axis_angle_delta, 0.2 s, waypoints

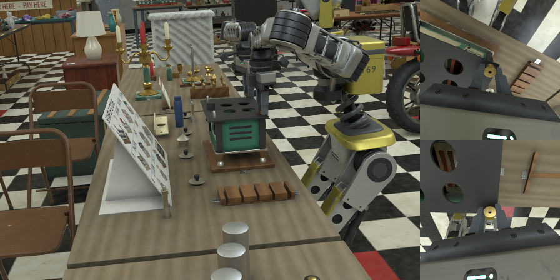R 275 -117 183, 0 0 -100, 25 -97 0, 24. L 275 113 183, 0 0 -100, -18 98 0, 24. Base. Camera 575 1597 596, -9 -94 -32, -99 11 -6

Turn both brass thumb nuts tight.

right position: 0.0 0.0 0.0; rotation: 0.00 0.00 -1.00 48.2; gripper: 0.0
left position: 0.0 0.0 0.0; rotation: -0.01 0.00 -1.00 48.1; gripper: 0.0
base: 0.0 0.0 0.0
